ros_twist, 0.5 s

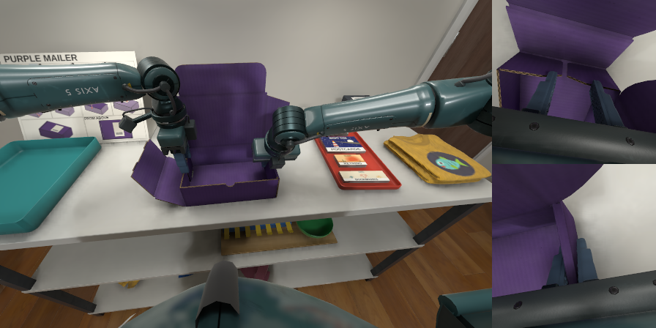R 508 -114 832, 49 4 -87, 1 -100 -3, 10. L 486 112 879, 6 0 -100, 100 2 6, 45. Base. Head -6 42. Camera 111 -8 1192, 74 -8 -67, -10 -99 0

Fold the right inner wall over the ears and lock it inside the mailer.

right_twist: {linear: {x: 0.000, y: 0.002, z: -0.003}, angular: {x: -0.11, y: 0.00, z: 0.00}}
right_gripper: {position: 0.005}
left_twist: {linear: {x: 0.000, y: 0.000, z: 0.000}, angular: {x: 0.00, y: 0.00, z: 0.00}}
left_gripper: {position: 0.046}
cmd_vel: {linear: {x: 0.000, y: 0.000}, angular: {z: 0.000}}
head: {pan: 0.00, tilt: 0.00}
